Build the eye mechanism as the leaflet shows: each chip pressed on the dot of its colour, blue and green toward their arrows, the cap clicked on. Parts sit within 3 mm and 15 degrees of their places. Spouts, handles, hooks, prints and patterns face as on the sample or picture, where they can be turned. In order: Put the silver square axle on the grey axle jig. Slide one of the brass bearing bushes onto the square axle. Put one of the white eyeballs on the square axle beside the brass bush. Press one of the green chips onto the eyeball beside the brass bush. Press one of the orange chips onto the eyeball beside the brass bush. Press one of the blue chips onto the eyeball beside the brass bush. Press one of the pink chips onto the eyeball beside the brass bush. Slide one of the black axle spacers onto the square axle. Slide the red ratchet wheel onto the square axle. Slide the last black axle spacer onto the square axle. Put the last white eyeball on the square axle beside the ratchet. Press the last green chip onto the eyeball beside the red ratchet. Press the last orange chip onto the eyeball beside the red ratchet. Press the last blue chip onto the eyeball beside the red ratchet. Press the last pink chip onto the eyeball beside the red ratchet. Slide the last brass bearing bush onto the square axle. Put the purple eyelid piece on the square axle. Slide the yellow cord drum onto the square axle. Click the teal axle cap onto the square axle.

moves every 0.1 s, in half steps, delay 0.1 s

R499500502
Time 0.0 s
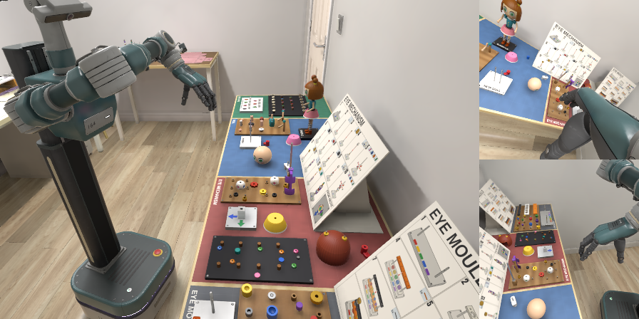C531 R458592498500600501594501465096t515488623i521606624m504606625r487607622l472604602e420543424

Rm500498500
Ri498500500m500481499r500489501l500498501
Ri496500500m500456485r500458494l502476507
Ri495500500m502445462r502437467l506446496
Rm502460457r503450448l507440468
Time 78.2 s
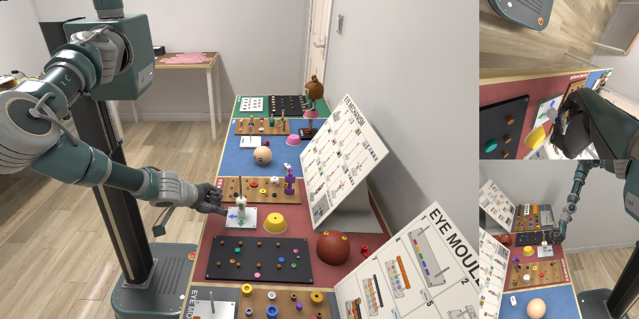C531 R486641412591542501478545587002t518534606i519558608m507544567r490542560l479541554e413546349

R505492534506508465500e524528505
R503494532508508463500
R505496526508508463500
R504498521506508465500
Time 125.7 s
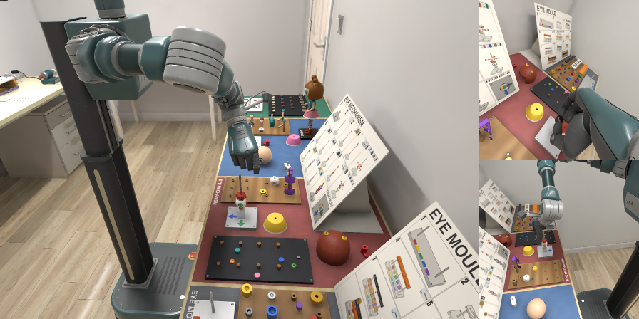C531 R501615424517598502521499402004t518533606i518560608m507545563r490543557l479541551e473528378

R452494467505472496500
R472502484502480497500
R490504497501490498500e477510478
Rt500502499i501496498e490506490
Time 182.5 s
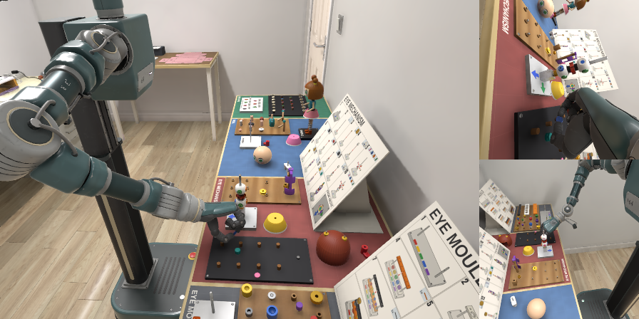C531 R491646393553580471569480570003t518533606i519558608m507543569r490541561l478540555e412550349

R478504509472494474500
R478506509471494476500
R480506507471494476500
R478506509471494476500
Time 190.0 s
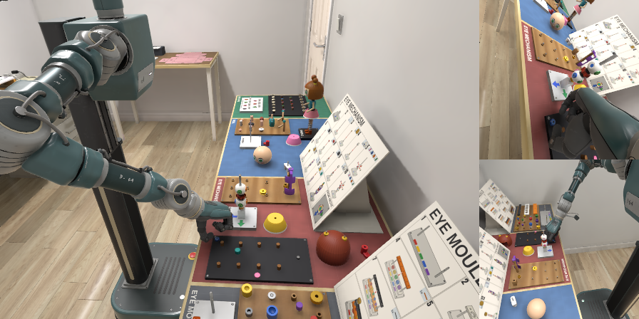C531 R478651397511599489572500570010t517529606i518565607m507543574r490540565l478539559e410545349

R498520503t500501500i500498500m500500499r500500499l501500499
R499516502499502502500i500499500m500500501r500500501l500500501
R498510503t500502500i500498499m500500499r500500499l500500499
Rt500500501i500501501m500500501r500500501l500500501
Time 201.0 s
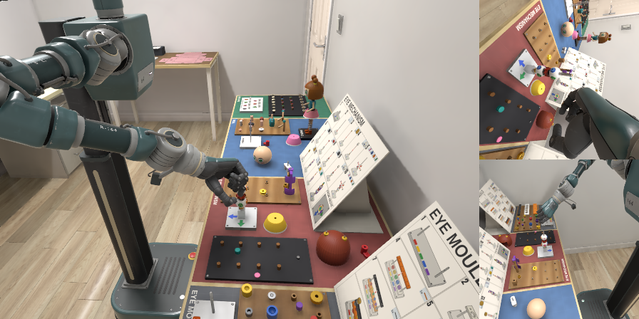C531 R496616389557572461546511588010t517529607i518565608m507544574r490540566l479539559e401532349

R516518469522524517500
R514522468524526515500
R513526470525526516500
R513530470525526516500
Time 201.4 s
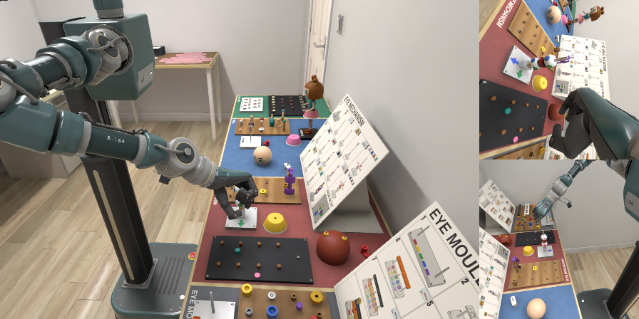C531 R499622382539586467562502578010t517529607i518565608m507544574r490540566l479539559e403534349

R514534468524526515500
R514536468524526515500
R513540470525526516500
R513542470526526515500
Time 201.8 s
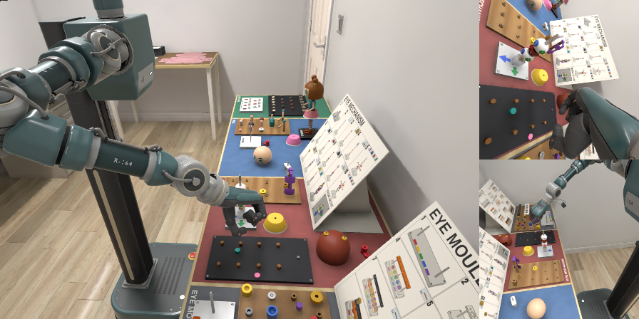C531 R502631375523595478576497565010t517529607i518565608m507544574r490540566l479539559e407540348

R512546471525528514500
R510550473525528514500
R509552474525526514500e525536504
R511552476525526514500e526536505
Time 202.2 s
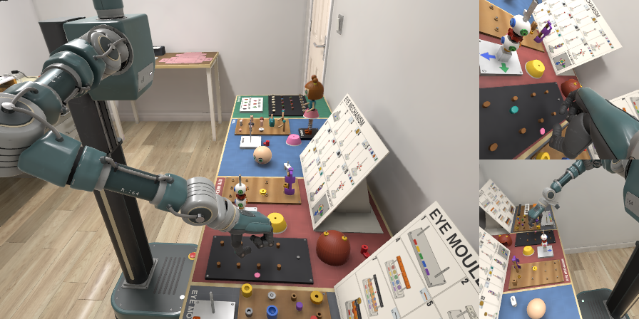C531 R504642369510599493587495549010t517529607i518565608m507544574r490540566l479539559e411547349

R513548480526526512500
R504544488522522511500
R502532494517516508500
R500518500509510504500
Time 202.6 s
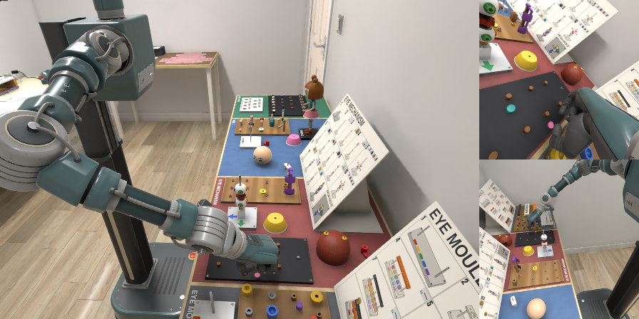C531 R505650367503600507594495535010t517529607i518565608m507544574r490540566l479539559e415554350

R499506502
hold
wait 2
R498504503t500501500i500498500
R495512504t500502499i500498499
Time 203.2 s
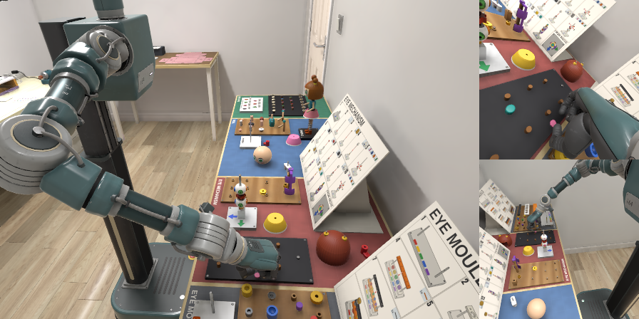C531 R505651367502600507594495534010t517529607i518565608m507544574r490540566l479539559e415555350

R495518504t500501500i500499500
R496518502
R498514503
R499508504
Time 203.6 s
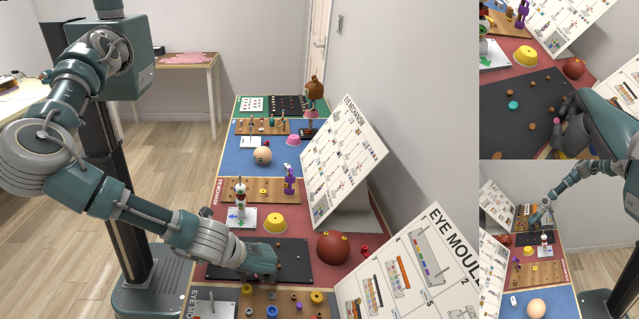C531 R504655367502600507594495534008t517531606i518563608m507544574r490540566l479539559e416558351

R499502504
R499500502
hold
hold
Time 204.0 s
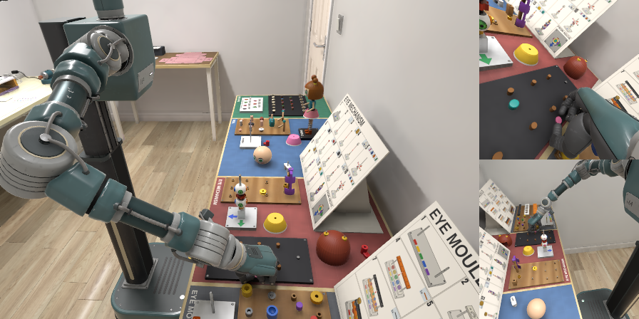C531 R504655367502600507594495534008t517531606i518563608m507544574r490540566l479539559e416558351

Rt500502500i500497500
Rt500504500i500495500
Ri501495500
R499498504t500503500i501495500
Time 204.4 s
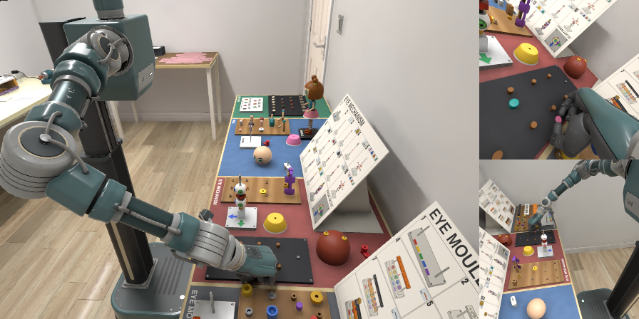C531 R504655366502600507594495534003t517534606i518559608m507544574r490540566l479539559e416558351

Rt500498500i500499499
Rt500500499i500497498m500500498r500500499l500500499
R499500502m500500497r500500497l500500497
Rt501503499m500500497
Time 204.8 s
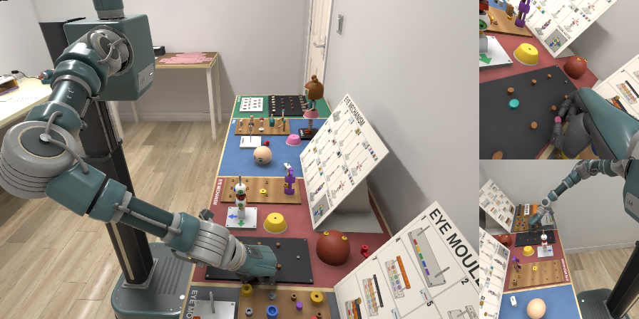C531 R504656366502600507594495534002t517533606i519557607m507544572r490540564l479539557e416558351

R499502504i500498500m500500497r500500497l501500497
R499502504t500503499m500500497r500500497l501501498
Rm500500497l500501498
Rm500500497r500501498
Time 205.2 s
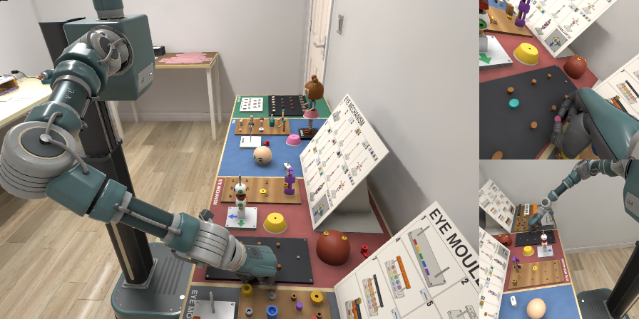C531 R504656367503600507594495534002t518534606i518558608m507544568r490540561l479540555e416558351

Rl500501499
R498500503
hold
hold
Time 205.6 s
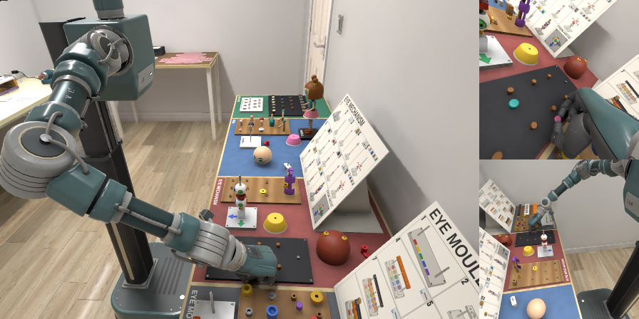C531 R504656367503600507594495534002t517534606i518558608m507544567r490541560l479541554e416558351

R499486504501504506500r499501499
R502474507503508512500
R507468510504512521500t501503499i501496499
R509470514506516529500
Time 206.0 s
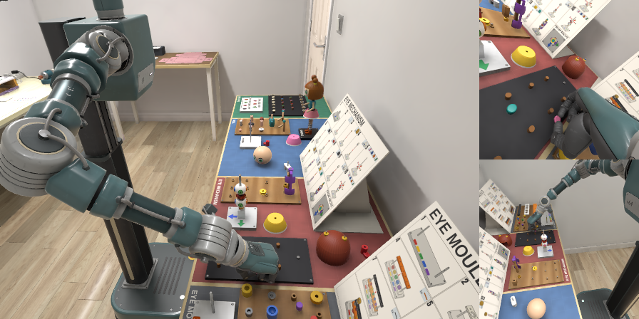C531 R504652367495599509596503529001t517534606i518557608m507544567r490542559l479541554e417556351

R512474517503520532500
R516480519500524533500
R515486524499526532500
R514486528498526529500
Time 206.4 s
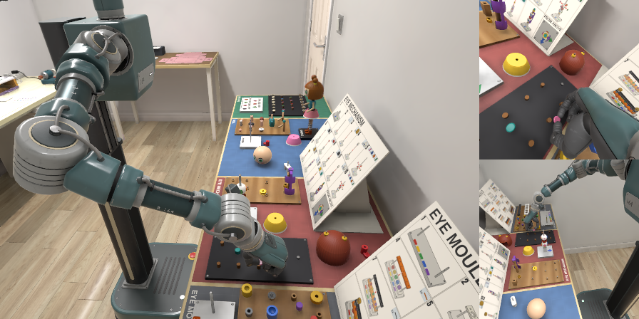C531 R507648371473596513596525514001t518534607i519556608m507544567r490542559l479541554e424557352

R513488530495528526500
R512488534493530522500
R510490537490532517500
R506490539486534509500
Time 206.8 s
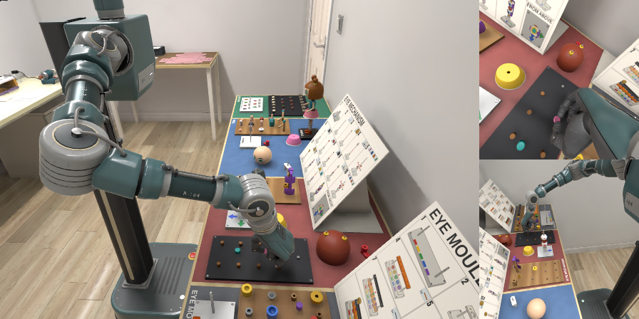C531 R509645377461591515591540492001t518534607i519556608m507544567r490542559l479541554e431559354

R501492538484534498500
R494494538483532490500
R488500533483528482500
R487504530482526477500
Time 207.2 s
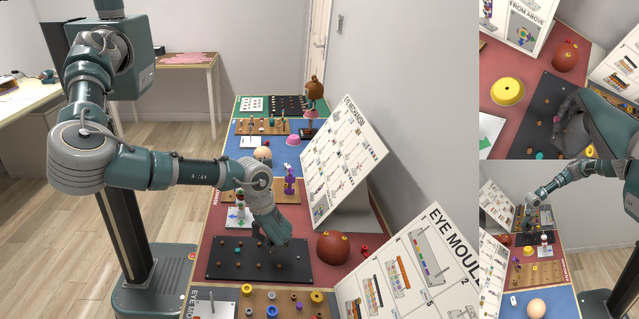C531 R509644384469594512589533467001t518534607i519556608m507544567r490542559l479541554e431560354

R486508525485524474500
R484512521487522470500
R482518517488520469500
R485520516490518470500e489514502
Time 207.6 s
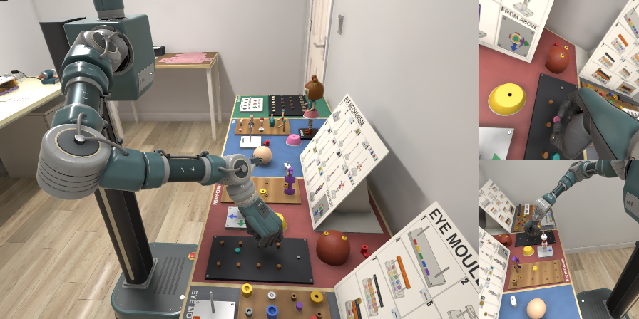C531 R507647388491599505586510450001t518534607i519556608m507544567r490542559l479541554e427562354

R489520514493514472500
R493516510496510479500
R495510504497506488500
hold
